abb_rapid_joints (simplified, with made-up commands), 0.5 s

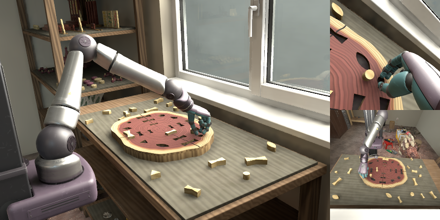R joints -44 44 -56 99 -106 -27 134, 630 47 67, 4 1 -100, 100 -8 4, 10, tips 15 34 124, 20 56 123, 4 62 125, -10 40 67, -22 39 59. Torso joints 516. Base. Camera -94 -978 582, 46 83 -31, 86 -50 -6
MoveAbsJ [-44.4,43.7,-55.7,99.2,-105.9,-26.7,133.7], v10, fine, tool0;
g_MoveTo 10.2;
Set_thumb [14.7,34.2,124.5];
Set_index [20.4,56.4,122.9];
Set_middle [4.2,62.3,125.4];
Set_ring [-9.9,40.1,66.6];
Set_little [-21.5,39.5,59.1];
Set_torso [516.2];
Set_base [0.0,0.0,0.0];

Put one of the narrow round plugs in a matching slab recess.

MoveAbsJ [-46.5,43.0,-58.5,98.4,-109.4,-29.2,137.1], v30, fine, tool0;
g_MoveTo 32.1;
Set_thumb [14.7,23.3,124.4];
Set_index [23.6,70.5,125.5];
Set_middle [6.2,70.3,125.4];
Set_ring [-9.9,39.8,66.4];
Set_little [-21.3,39.4,58.8];
Set_base [0.1,0.0,0.0];
